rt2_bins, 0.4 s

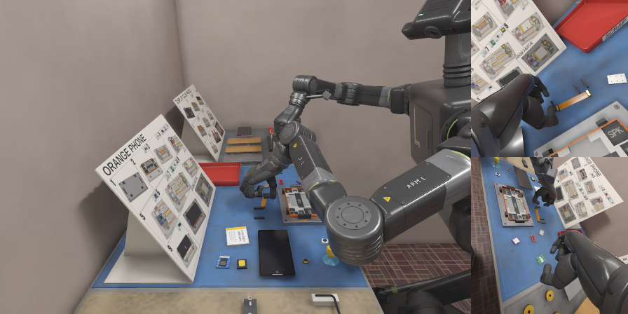R 479 -157 107, 0 1 -100, 55 84 1, 14, tips 17 26 106, 17 67 108, 6 43 74, -10 40 66, -22 39 60. L 543 118 28, 0 1 -100, -99 -12 0, 12, tips 17 -28 106, 17 -67 108, 6 -43 74, -10 -40 66, -21 -39 60. Base. Camera 399 875 470, 25 -90 -37, -97 -25 -5

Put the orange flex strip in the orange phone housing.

0 128 128 128 128 128 128 216 128 128 128 128 128 128 128 128 128 128 128 128 128 128 128 123 128 122 127 130 116 228 129 125 128 129 131 128 128 128 128 128 127 128 129 128 128 128 128 128
